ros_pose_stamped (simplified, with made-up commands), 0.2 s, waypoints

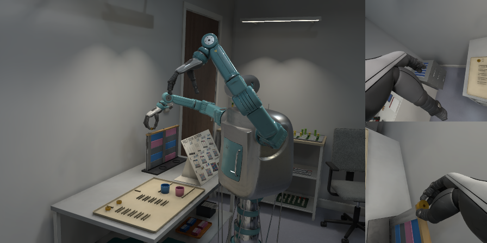R 402 -581 310, 0 0 -100, 100 -3 0, 19, tips 15 31 124, 23 65 124, 4 66 123. L 478 184 624, 0 0 -100, -100 0 0, 96, tips 15 12 123, 21 -106 124, 4 -106 125. Base. Camera 950 1436 750, -35 -92 -18, -94 35 4
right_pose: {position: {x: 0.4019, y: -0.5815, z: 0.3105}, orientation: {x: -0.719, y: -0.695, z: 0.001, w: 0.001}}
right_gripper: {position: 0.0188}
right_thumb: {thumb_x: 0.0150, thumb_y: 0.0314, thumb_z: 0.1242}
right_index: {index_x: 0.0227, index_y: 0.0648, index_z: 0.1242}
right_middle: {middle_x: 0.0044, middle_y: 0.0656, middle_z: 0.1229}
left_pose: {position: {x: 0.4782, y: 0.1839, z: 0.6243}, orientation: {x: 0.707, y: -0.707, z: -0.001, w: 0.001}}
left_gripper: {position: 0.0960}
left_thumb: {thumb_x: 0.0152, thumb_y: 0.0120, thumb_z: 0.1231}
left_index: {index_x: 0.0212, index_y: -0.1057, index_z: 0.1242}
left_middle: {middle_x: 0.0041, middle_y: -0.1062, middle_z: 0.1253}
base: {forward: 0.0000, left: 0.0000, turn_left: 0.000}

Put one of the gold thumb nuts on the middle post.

right_pose: {position: {x: 0.3651, y: -0.6231, z: 0.3165}, orientation: {x: -0.678, y: -0.735, z: 0.001, w: 0.001}}
right_gripper: {position: 0.0038}
right_thumb: {thumb_x: 0.0149, thumb_y: 0.0455, thumb_z: 0.1200}
right_index: {index_x: 0.0220, index_y: 0.0589, index_z: 0.1227}
right_middle: {middle_x: 0.0048, middle_y: 0.0587, middle_z: 0.1204}
left_pose: {position: {x: 0.4783, y: 0.1837, z: 0.6242}, orientation: {x: 0.707, y: -0.707, z: -0.001, w: 0.001}}
base: {forward: -0.0001, left: 0.0001, turn_left: 0.000}
